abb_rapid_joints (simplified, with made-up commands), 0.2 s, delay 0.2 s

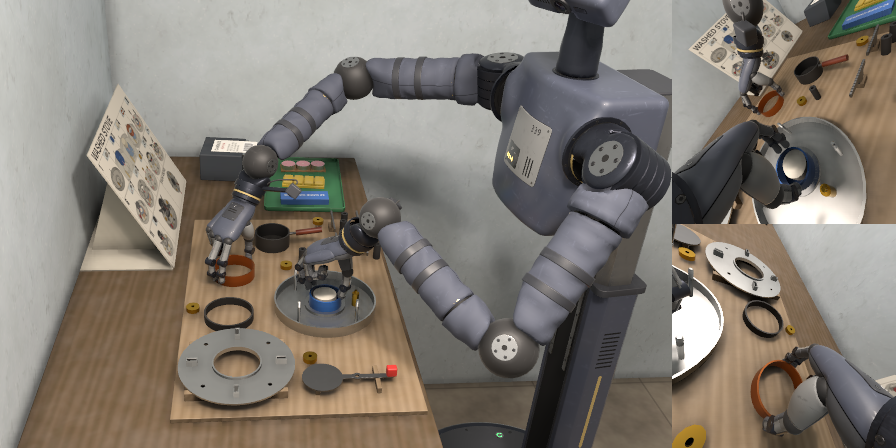R joints 81 39 -106 76 93 -30 -7, 637 -176 891, 0 0 -100, 74 67 0, 81, tips 15 1 124, 24 96 125, 6 96 125, -10 41 58, -21 41 52. L joints 34 16 -51 108 28 -79 17, 477 -33 917, 1 -1 -100, -73 68 -2, 53, tips 15 -12 124, 24 -80 125, 6 -80 125, -10 -41 60, -22 -40 54. Torso joints 755. Base. Camera 798 1145 1732, -24 -84 -48, -97 24 5
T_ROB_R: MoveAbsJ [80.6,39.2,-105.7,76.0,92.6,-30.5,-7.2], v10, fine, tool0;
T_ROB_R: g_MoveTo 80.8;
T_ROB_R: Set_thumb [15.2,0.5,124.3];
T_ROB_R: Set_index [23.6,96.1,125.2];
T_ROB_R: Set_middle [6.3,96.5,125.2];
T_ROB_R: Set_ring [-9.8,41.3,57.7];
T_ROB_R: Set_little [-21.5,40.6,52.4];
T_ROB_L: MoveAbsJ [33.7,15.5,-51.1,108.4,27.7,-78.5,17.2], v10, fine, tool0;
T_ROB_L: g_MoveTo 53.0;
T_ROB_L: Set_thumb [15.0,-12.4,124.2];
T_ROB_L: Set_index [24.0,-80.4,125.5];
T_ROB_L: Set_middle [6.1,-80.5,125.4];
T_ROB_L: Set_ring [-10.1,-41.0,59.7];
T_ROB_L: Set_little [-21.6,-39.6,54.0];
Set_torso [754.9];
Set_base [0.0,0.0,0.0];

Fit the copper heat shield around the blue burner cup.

T_ROB_R: g_MoveTo 65.8;
T_ROB_R: Set_thumb [16.2,16.3,125.1];
T_ROB_R: Set_index [23.0,87.4,126.0];
T_ROB_R: Set_middle [6.5,88.5,125.2];
T_ROB_R: Set_ring [-9.8,41.8,56.8];
T_ROB_R: Set_little [-21.3,41.0,51.6];
T_ROB_L: MoveAbsJ [34.8,15.2,-50.5,109.5,28.5,-80.6,17.6], v80, fine, tool0;
T_ROB_L: g_MoveTo 85.8;
T_ROB_L: Set_thumb [15.0,4.5,124.7];
T_ROB_L: Set_index [24.0,-99.7,125.5];
T_ROB_L: Set_middle [6.1,-100.2,125.4];
T_ROB_L: Set_ring [-10.1,-40.7,64.8];
T_ROB_L: Set_little [-21.5,-39.3,58.9];
